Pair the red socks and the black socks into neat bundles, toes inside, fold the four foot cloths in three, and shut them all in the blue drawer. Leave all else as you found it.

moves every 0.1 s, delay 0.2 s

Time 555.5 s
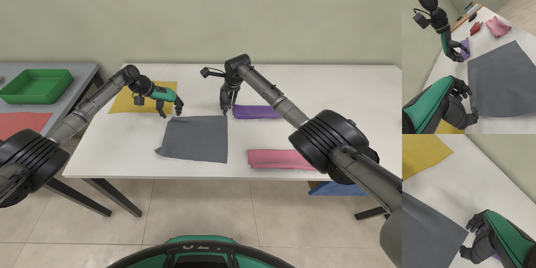C552 R525623380500594467500533594040t516519624i521574625m504575625r488575622l472577609e561567295 L468624371502600501407502464040t515481624i521426625m504425625r487425622l472423609e418571286 E500549

R496491490505500500500 L496492491499487501500
R496493487505500500500e517509492 L496493491500488501500
R496495485504500500500 L497495490500489500500
R497497485503500500500 L497497491500491500500
R497498487503500500500 L497499492499492500500
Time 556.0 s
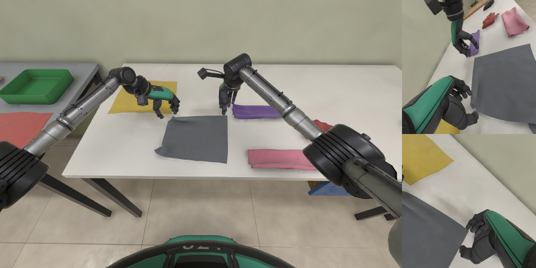C552 R523619375500597476500524597040t516519624i521574625m504575625r488575622l472577609e570572291 L466620367500600501417501444040t515481624i521426625m504425625r487425622l472423609e409572280 E500549

R498499491 L498499494499495501500
R500500495 L499500497500498501500
hold
hold
L500499500
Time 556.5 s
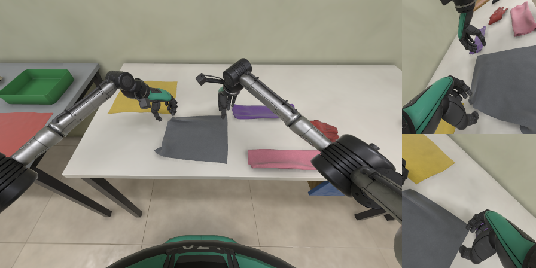C552 R522618371500598479500521598040t516519624i521574625m504575625r488575622l472577609e573575288 L465620364500600500422500438040t515481624i521426625m504425625r487425622l472423609e406573277 E500549

B495501500
B484505500
B469509500
B458512500
B456512500
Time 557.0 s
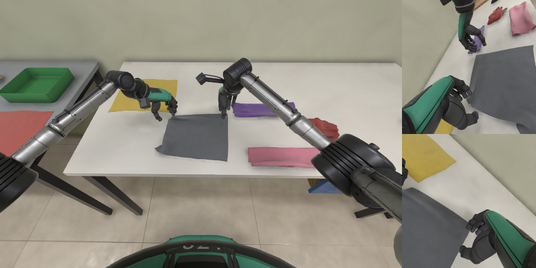C553 R522619370500598478500522598040t516519624i521574625m504575625r488575622l472577609e572574286 L465620363499600499421499438040t515481624i521426625m504425625r487425622l472423609e406573275 E500549

B463511500
B476507500
hold
hold
hold
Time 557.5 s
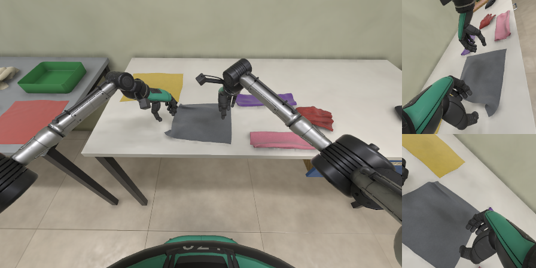C552 R522618371500598480500520598040t516519624i521574625m504575625r488575622l472577609e573575290 L466619365500600501422500438040t515481624i521426625m504425625r487425622l472423609e407573279 E500549

hold
hold
hold
hold
hold
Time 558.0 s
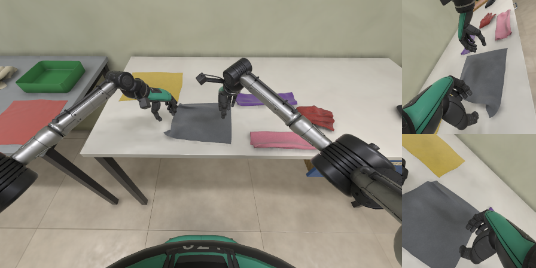C552 R522618371500598479500521598040t516519624i521574625m504575625r488575622l472577609e573575289 L466619364500600500421500438040t515481624i521426625m504425625r487425622l472423609e407573278 E500549

hold
hold
R500499495 L498499497500497500500
R501499491501500500500 L497499496500494500500
R502500488 L496500495499491501500
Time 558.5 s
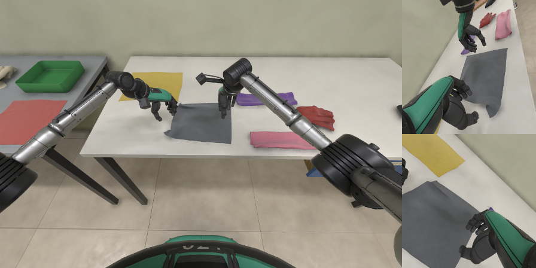C552 R522618370500598479500521598040t516519624i521574625m504575625r488575622l472577609e573575288 L465620364500600500422500437040t515481624i521426625m504425625r487425622l472423609e406573277 E500549

R502501487501500500500 L495501494499490501500
R502502486502500500500 L495502492499489501500
R502503484 L495502492499487501500
R502504483501499500500 L495503492498486501500
R502505483502499500500 L496504493498485501500
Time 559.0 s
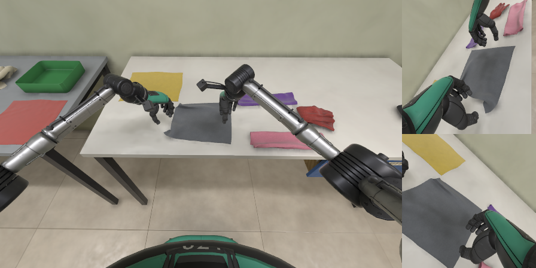C552 R523619364500598482500518598040t516519624i521574625m504575625r488575622l472577609e579578283 L463620360498600498436498423040t515481624i521426625m504425625r487425622l472423609e403574273 E500549

R502505484 L496505493498484501500
R503506485502500500500 L497506493499484501500
R502507485 L498506494499484501500
R502507486502500500500 L499506494498484501500
R501508488 L500507495498485501500
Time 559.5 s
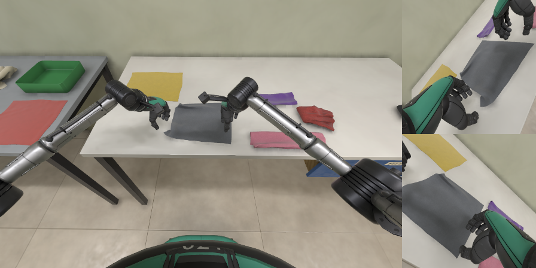C552 R524623355500599486499514599040t516519624i521574625m504575625r488575622l472577609e584582277 L461623356498600494463494407040t515481624i521426625m504425625r487425622l472423609e402576270 E500549

R501510489501500500500 L500509495498485501500
R501511490501500500500 L501511495498486501500
R501512491501500500500 L502511496499487500500
R501512492 L502512497499488500500
R501511493501500500500 L502511498499489500500
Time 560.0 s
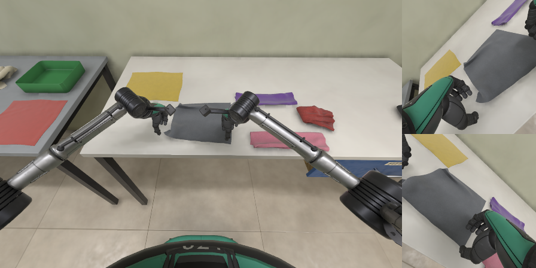C552 R525628350500599488499512599040t516519624i521574625m504575625r488575622l472577609e587584272 L461628354499600491486491401040t515481624i521426625m504425625r487425622l472423609e404580268 E500549

R501510495501500500500 L502510498499491501500
R501508496501500500500 L502508498499493501500
R500505498 L502505499500496500500
L500501500500498500500
hold
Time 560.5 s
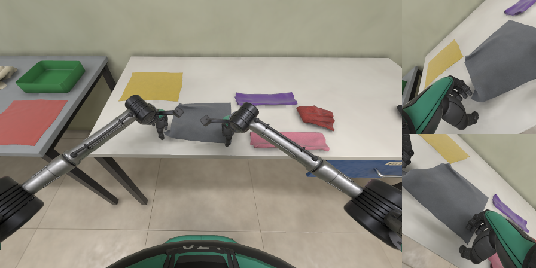C552 R525632348500599490499510599040t516519624i521574625m504575625r488575622l472577609e588586269 L462633353500599490501490401040t515481624i521426625m504425625r487425622l472423609e408583268 E500549

hold
R501501500 L501502499
R501503501 L501505498
R502504501 L501507497
R501505501 L501507497
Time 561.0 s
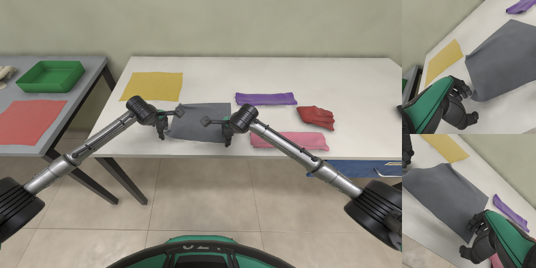C552 R525633348500599489499511599040t516519624i521574625m504575625r488575622l472577609e588586269 L462634353500599489501489401040t515481624i521426625m504425625r487425622l472423609e408583268 E500549

R501505500 L502507496
R501504500 L502506497
L501503498
hold
hold
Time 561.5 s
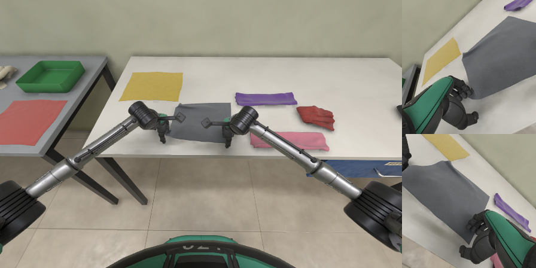C552 R526635348500599490499510599040t516519624i521574625m504574625r488575622l472577609e588586269 L463636352500599490501490401040t515481624i521426625m504425625r487425622l472423609e408584267 E500549

R500501500
hold
L498501499
L496501497
L495501496
Ri500501500 L493501496
L492501495
L492501495
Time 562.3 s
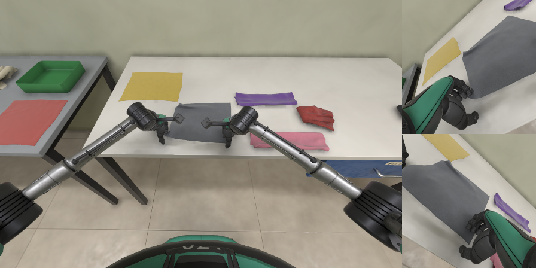C552 R526635348500599490499510599040t516519624i521574625m504574625r488575622l472577609e588586269 L462636350500599490501490401040t515481624i521426625m504425625r487425622l472423609e407584266 E500549

L493501495
Rm499501500 L493501495
L494501496
Ri500500501 L495501497
L497501498
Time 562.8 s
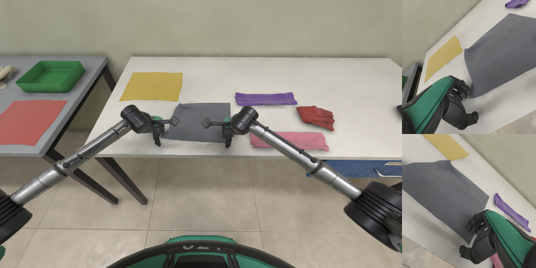C552 R526635348500599490499510599040t516519624i521574625m504574625r488575622l472577609e588586269 L458636348500600490501490401040t515481624i521426625m504425625r487425622l472423609e403583263 E500549

hold
hold
Ri500501500m501500500 L500498500
L500495500
L502494502
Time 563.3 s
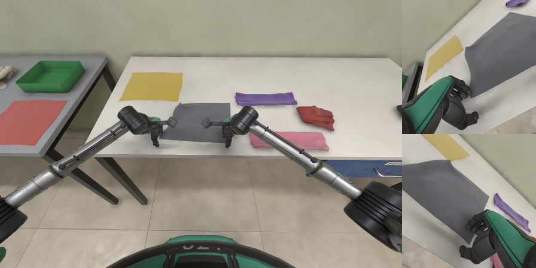C552 R526635348500599490499510599040t516519624i521574626m504575625r488575622l472577609e588586269 L457636347500599490501490401040t515481624i521426625m504425625r487425622l472423609e403583262 E500549

L504495503
L506497505
L508498507
Ri500501499 L509499508e507499509
L510500507
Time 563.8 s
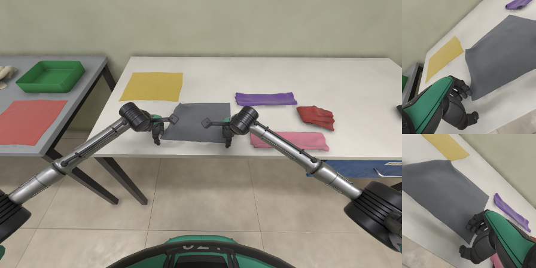C552 R526635348500599490499510599040t516519624i521574626m504575625r488575622l472577609e588586269 L459634349500599490501490401040t515481624i521426625m504425625r487425622l472423609e405583265 E500549

L508501505
Ri500501500 L505503503
L503505502
Ri500501501 L502506501
Rm499500501
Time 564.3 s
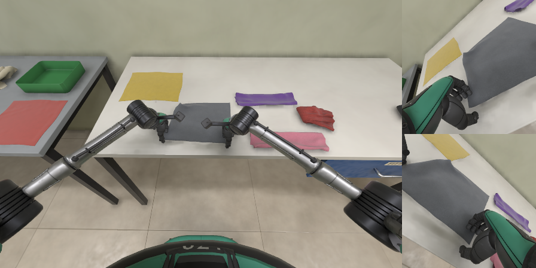C552 R526635348500599490499510599040t516519624i521575625m504574625r488575622l472577609e588586269 L463636352500599490501490401040t515481624i521426625m504425625r487425622l472423609e408583267 E500549

hold
L500501499
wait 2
R502501497m501500500 L502501497
R504501495 L503501493
R505501492 L504501490
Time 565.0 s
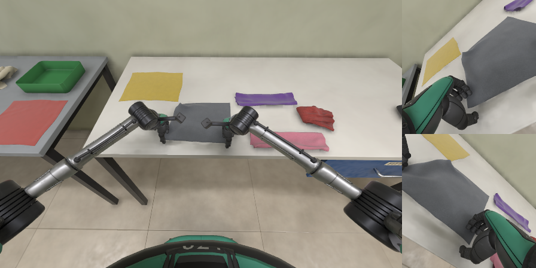C552 R526635348500599490499510599040t516519624i521574626m503574625r488575622l472577609e588586269 L463636352500599490501490401040t515481624i521426625m504425625r487425622l472423609e408584267 E500549

R506501491 L505501489
R507501491 L506501489
R507501490i500499500 L507501487
R508501489e512496494 L507501486
R508501488 L508501485
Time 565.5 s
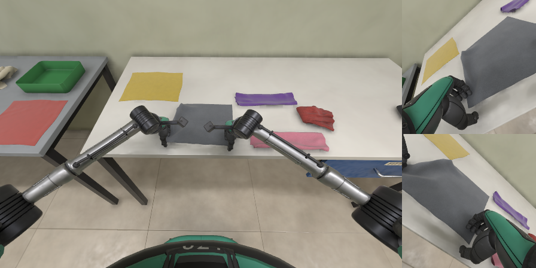C552 R529635344500600490499510599040t516519624i521575626m504574625r488575622l472577609e592586265 L466636346500600490501490401040t515481624i521425625m504425625r487425622l472423609e407585265 E500549

R509501488 L508501484
R509501487m499501501 L509501483
R510501486501500500500 L509501482501500500500i501501500
R511501484502500500500 L510501480502500500500
R510501484502500500500 L510502480502500500500
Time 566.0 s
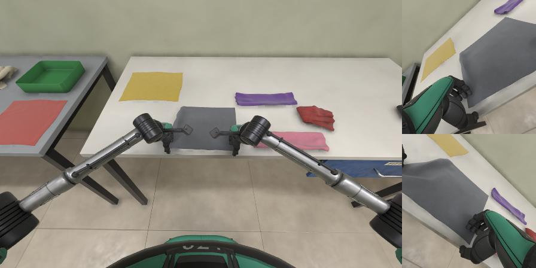C552 R533635338500600490499510600040t516519624i521575626m504575626r488575622l472577609e599584261 L470636338500600490501490400040t515481624i521425625m504425625r487425622l472423609e406586261 E500549

R509502484503500500500 L509502481503500500500
R506503487506500500500m500500499 L506502484506500501500i500501500m500501500
R503503489508500500500 L502503488509500501500
R501503491510500501500 L500504491510500500500i499501500
R500503492511500501500m500499500 L500504493510500500500
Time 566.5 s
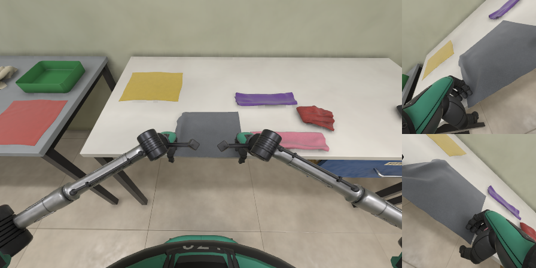C552 R537636331501600499499501600040t516519624i521574626m504575625r488575622l472577609e605583253 L474637329500600499502499400040t515481624i522426625m504426625r487425622l472423609e405588255 E500549

R499503494511500500500 L500504494511500500500e493499489
R500503495511500500500 L500504494511500500500
R500503496511500500500m501499501 L500504496511500500500
R500503496511500500500 L500504497511500500500
R500503497512500500500 L500504497511500500500
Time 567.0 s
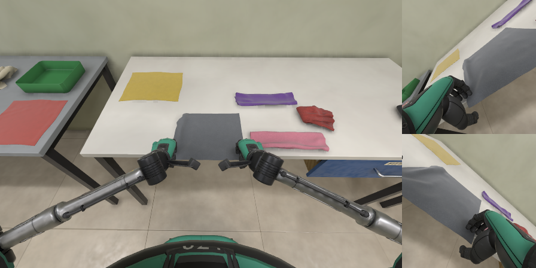C552 R537637328500598520499480598040t516519624i521574626m504575625r488575622l472577609e607583245 L474638327500598520501520402040t515481624i521426625m504426625r487425622l472423609e402589248 E500549

R500503498512500500500 L500504497512500500500
R499503498511500501500 L500503498512500500500i500499500m500500501
R499503498511500501500 L500503499512500500500
R500503499512500500500 L500503499511500500500
R500502500512500500500m499500499 L500503499511500500500m501500500
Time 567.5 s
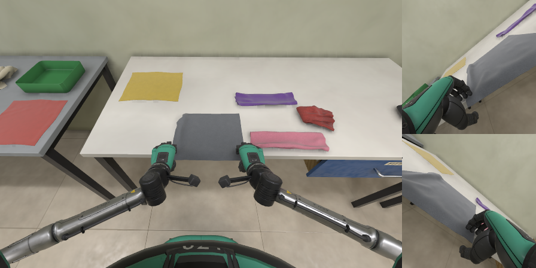C552 R537638328499593538499462593040t516519624i521574626m505574626r488575622l472577609e607585238 L474639326500592538501538408040t515481624i521426625m504425626r487425622l472423609e402590242 E500549

R500502500511500500500e497503494 L500503500511500500500
R500502500511500500500 L500502500511500500500
R500502500511500500500 L500502500511500501500m500500499
R500503500510500500500 L500502500511500500500
R499503500510500500500 L500502500511500500500m499500500
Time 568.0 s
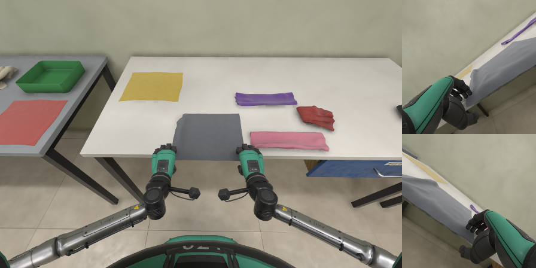C552 R537639328499583556499444583040t516519624i521574626m504574625r488575622l472577609e605587234 L474640327499583556501556417040t515481624i521425625m505425626r487425622l472423609e403592238 E500549

R499502500510500500500 L500503500510500500500
R500502501510500500500 L500503501510500500500
R501503501510500501500 L500502501509500500500
R501503501509500500500 L500502501509500500500
R500502501509500500500 L500502501509500500500
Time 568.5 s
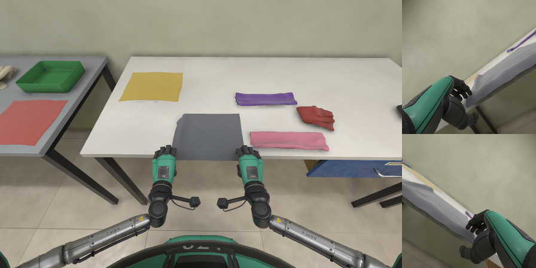C552 R537640329499571570499430571040t516519624i521574626m504574625r488575622l472577609e602590232 L474641328499571570501570429040t515481624i521425625m504425625r487425622l472423609e406594237 E500549

R499502501508500500500 L500502501508500500500
R500502501508500500500 L500502501508500500500
R500502501507500500500 L500502501507500500500
R500502501506500500500 L500502501507500500500
R500501501506500500500 L500501501506500500500
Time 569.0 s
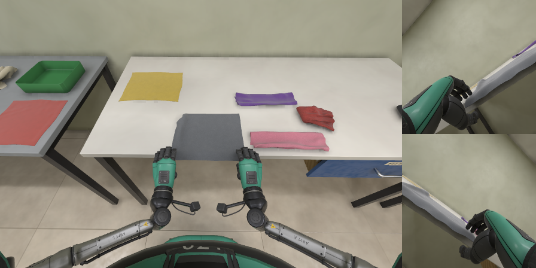C552 R537641330499559581499419559040t516519624i521574626m504574625r488575622l472577609e599592233 L474642328499559581501581441040t515481624i521425625m504425625r487425622l472423609e409595238 E500549

R500501501506500500500 L500501501505500500500
R500501501505500501500 L500501501505500500500
R500501501504500500500 L500501501504500500500
L500501500502500500500
R500500500501500500500
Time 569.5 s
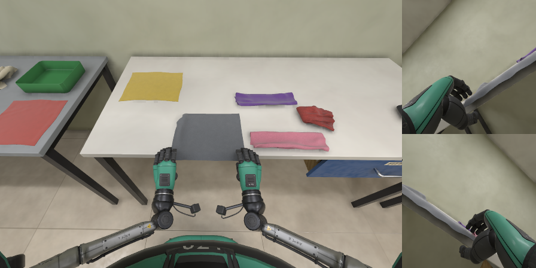C552 R537641330499551586500414551040t516519624i521574626m504574625r488575622l472577609e596594234 L474643329499551586501586449040t515481624i521425625m504425625r487425622l472423609e411597239 E500549

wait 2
R500500500
hold
L500500501
R500500501
hold
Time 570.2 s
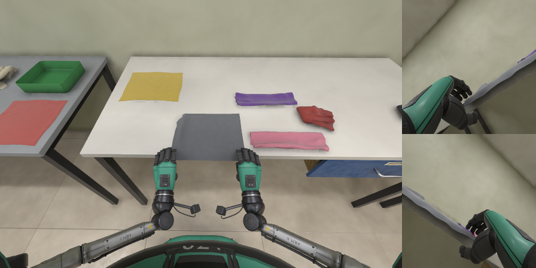C552 R537641331499550587499413550040t516519624i521574626m504574625r488575622l472577609e596594234 L474643329499550586501586450040t515481624i521425625m504425625r487425622l472423609e412597239 E500549

hold
hold
R500498499t499504501i500494500m500496501r500495500l500494500 L500498499t500496500i500505500m500505500r500505500l500506500
R500497498 L501496499
R501496498t500504500i500494500m500495500r500495500l500494500 L501495499t500496500i500505500m500505500r500505500l500506500
R501495499t500506500i500494500m500494500r500495500l500495500 L501495499t500496500i500505500m500506500r500505500l500505500
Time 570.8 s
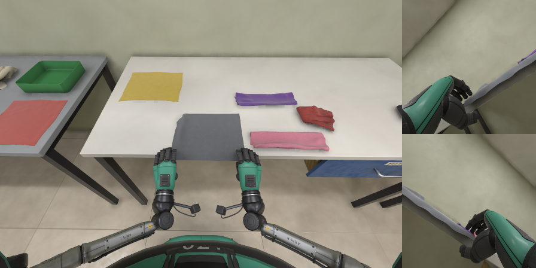C552 R537641330499550587499413550034t515522625i521570626m504571626r488571622l472573609e596594234 L474642329499550586501586450034t515478624i521429625m504429626r487429622l472428609e411597239 E500549

R500495499t500506500i500494500m500494500r500495500l500495500 L501495498i500505500m500505500r500505500l500505500
R500496499t500505500i500494500m500494500r500495500l500495500 L501495498t500496500i500505500m500506500r500505500l500505500
R500496498t500505500i500494500m500494500r500495500l500495500 L501495498t500496500i500505500m500506500r500505500l500505500
R500495498t500505500i500494500m500494500r500495500l500495500 L501496499t500496500i500505500m500506500r500506500l500505500
R500495499t500505500i500494500m500494500r500495500l500495500 L502495499t500496500i500505500m500506500r500506500l500505500
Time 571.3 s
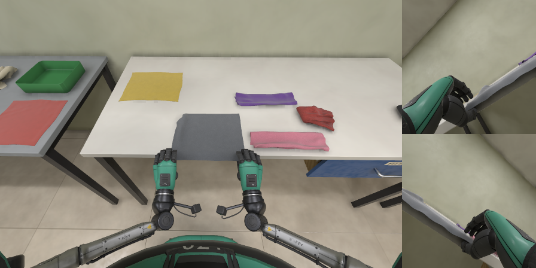C552 R537638330499550587499413550015t515531625i521560626m504561626r488563622l472564609e598593233 L475639328499550586501586450019t515472624i521437625m504439626r487438622l472437609e410596238 E500549

R500496499t500506500i500493500m500494500r500495500l500496500 L502495499t500496500i500505500m500506500r500506500l500505500
R500497499t500506499i500493499m500494499r500495500l500496500 L501497499t500496500i500505500m500506500r500506500l500505500
Rt500506500i500493499m500494500r500495500l500496500 Lt500496500i500506500m500506500r500506500l500505500
Rt500505500i500494499m500494500r500495500l500496500 Lt499495500i500506500m500506500r500506500l500505500
Rt500506500m500494500r500495500l500495500 Lt499495500i500506499m500506499r501506500l500505500
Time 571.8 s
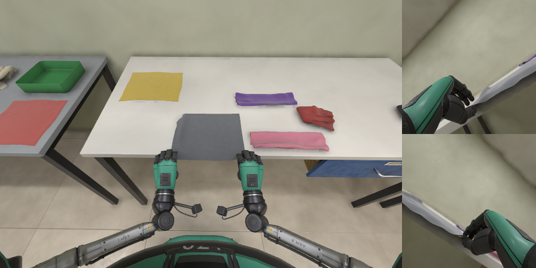C552 R537637329499550587499413550000t515537625i521552626m504553626r488556622l472558609e599592233 L475638328499550586501586450006t516467624i521445626m504447626r487446622l472444609e410596238 E500549

Rt500508500m501494499r500495500l500495500 Lt500495500i500506499r501505500l500505500
Rt501519493i499490496m501494496r500494500l500494500 Lt500495500i500505499l501504500
Rt503533484i497482492m501490494 Lt500493500
Rt505545475i496475487m502486492 Lt500492500
Rt505542477i495476488 Lt501489497i499506498m501504499
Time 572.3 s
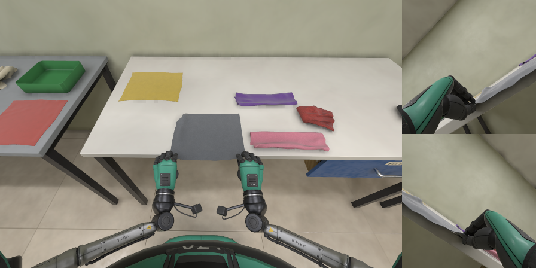C552 R537637329499550587499413550000t516541625i523550626m503548625r488547622l472550609e599592233 L475638328499550586501586450000t515463626i521449626m504452626r488453622l473451609e410596238 E500549

Rm502490495 Lt503474489i498515494m501508497
Lt505461479i497522489m501512493
Lt506458476i498524488m501512493
hold
hold
